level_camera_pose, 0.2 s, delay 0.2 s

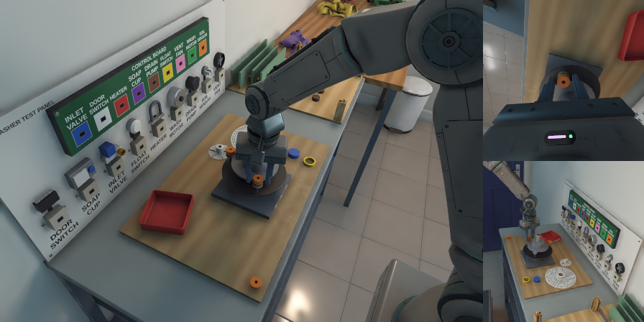R 63 562 534, 0 100 0, -100 0 10, 35. Base. Camera 1527, 3 69 72, 100 -4 0
R516641384500600500400500510035 B500500500

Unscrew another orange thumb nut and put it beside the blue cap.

R516640383500600500438500578035
